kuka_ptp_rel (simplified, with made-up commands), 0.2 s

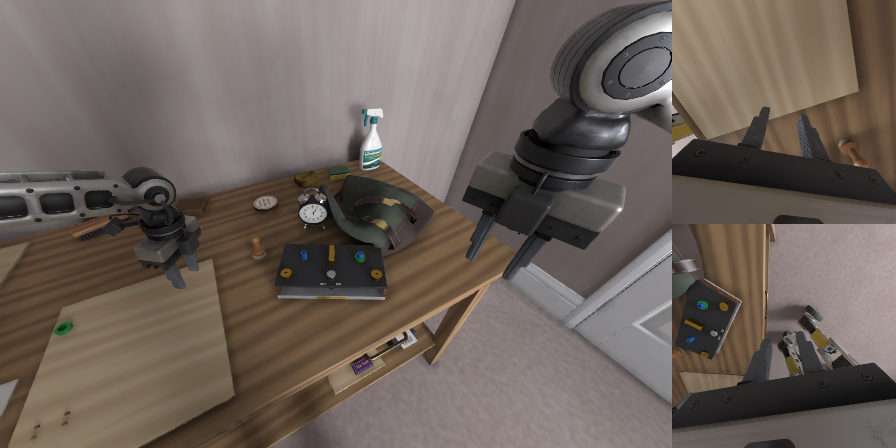R joints 99 49 -77 122 105 -103 114, 347 -168 1086, 0 0 -100, -63 -78 0, 34. L joints 102 64 -121 98 -88 75 -58, 416 368 895, -8 6 -100, 100 0 -8, 40. Torso joints 432. Base. Head 6 40. Camera 124 9 1314, 76 8 -64, 10 -99 0

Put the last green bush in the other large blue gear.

L: PTP_REL {A1 2.78, A2 6.17, A3 -2.85, A4 -0.47, A5 -1.26, A6 0.52, A7 2.00}
